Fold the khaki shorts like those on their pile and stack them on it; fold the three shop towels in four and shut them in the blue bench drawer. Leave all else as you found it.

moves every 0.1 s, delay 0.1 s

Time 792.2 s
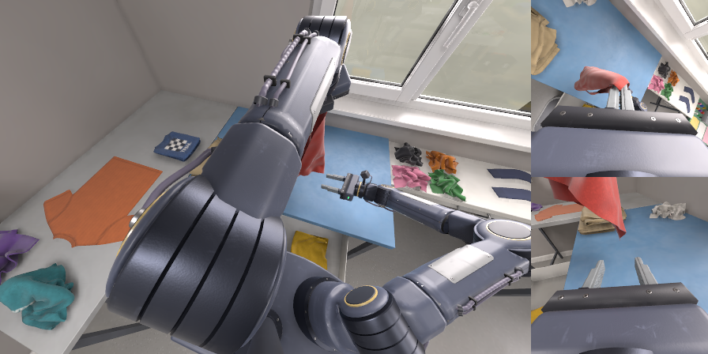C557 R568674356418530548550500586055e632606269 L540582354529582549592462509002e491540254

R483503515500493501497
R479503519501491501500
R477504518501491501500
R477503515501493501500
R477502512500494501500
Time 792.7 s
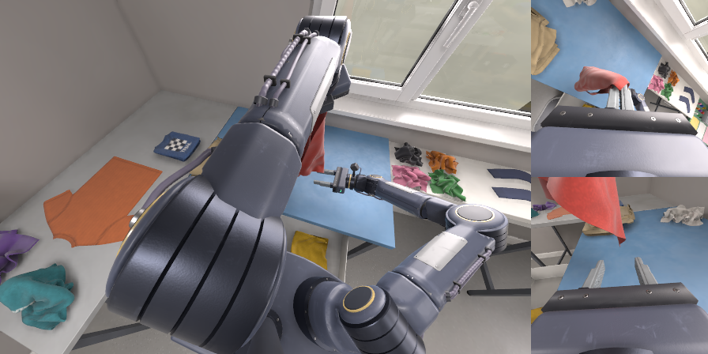C557 R557676364411528535537500593052e625612283 L540582354529582549592462509002e491540254

R477502510500495501495
R476502509501496501491
R477502509501497501500
R477502508500497501497
R477502507500498500500
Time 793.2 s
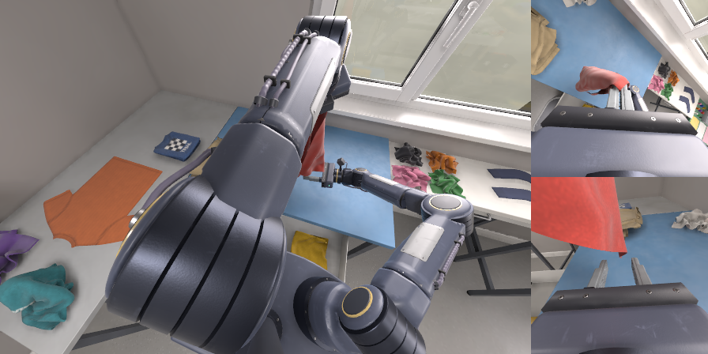C557 R545678370408526528530500596040e618616292 L540582354529582549592462509002e491540254

R478501507500498500500
R487500504
R495500501
hold
hold
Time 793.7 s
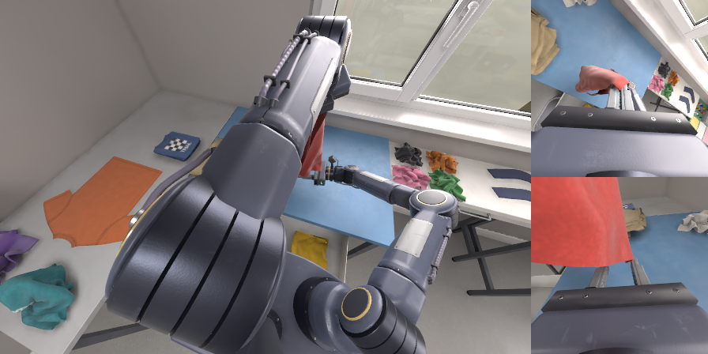C557 R539678372407526527528500596040e615618295 L540582354529582549592462509002e491540254

hold
R499499499501500500490
hold
R500499499500500500500
hold
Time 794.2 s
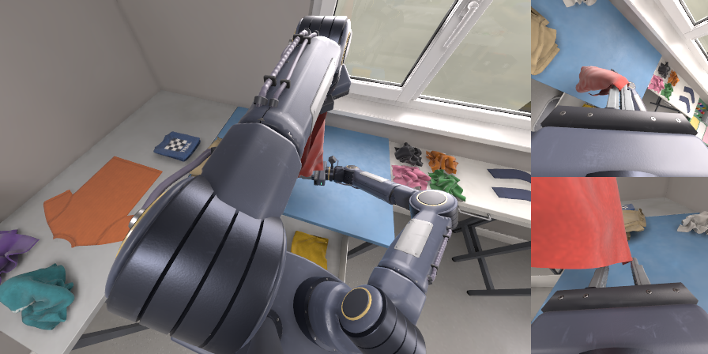C557 R539678372407526527528500596030e615618295 L540582354529582549592462509002e491540254

hold
hold
R499500499500500500490
hold
hold
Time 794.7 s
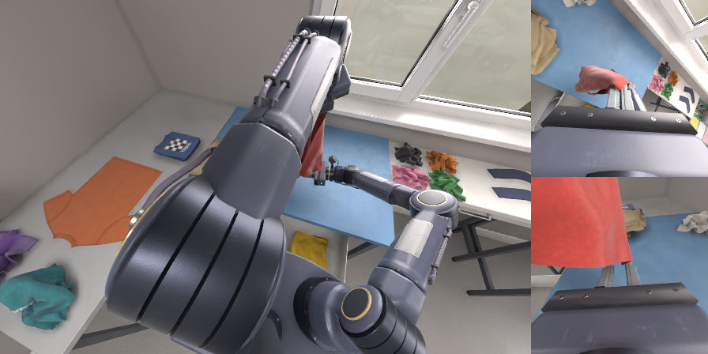C557 R540678372407526527528500596020e615618295 L540582354529582549592462509002e491540254

R499499500
R499499500500500500490
hold
R499499499
hold
